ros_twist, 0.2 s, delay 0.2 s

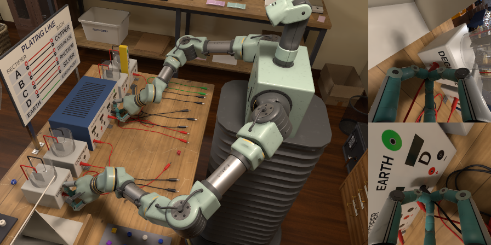R 657 -57 886, 76 -3 -65, -65 4 -76, 2, tips 0 -6 129, 8 5 133, -9 7 132. L 659 397 886, 76 1 -64, 64 0 76, 2, tips 0 5 129, 9 -6 132, -9 -6 132. Base. Camera 194 903 1829, 11 -71 -69, -98 -20 6

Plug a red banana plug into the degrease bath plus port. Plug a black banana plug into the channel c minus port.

right_twist: {linear: {x: -0.017, y: 0.004, z: -0.009}, angular: {x: 0.00, y: 0.00, z: 0.00}}
right_gripper: {position: 0.000}
right_thumb: {thumb_x: 0.000, thumb_y: 0.000, thumb_z: 0.000}
right_index: {index_x: 0.000, index_y: 0.000, index_z: 0.000}
right_middle: {middle_x: 0.000, middle_y: 0.000, middle_z: 0.000}
left_twist: {linear: {x: -0.013, y: 0.001, z: -0.005}, angular: {x: 0.00, y: 0.00, z: 0.00}}
left_gripper: {position: 0.000}
left_thumb: {thumb_x: 0.000, thumb_y: 0.000, thumb_z: 0.000}
left_index: {index_x: 0.000, index_y: 0.000, index_z: 0.000}
left_middle: {middle_x: 0.000, middle_y: 0.000, middle_z: 0.000}
cmd_vel: {linear: {x: 0.005, y: 0.000}, angular: {z: 0.00}}
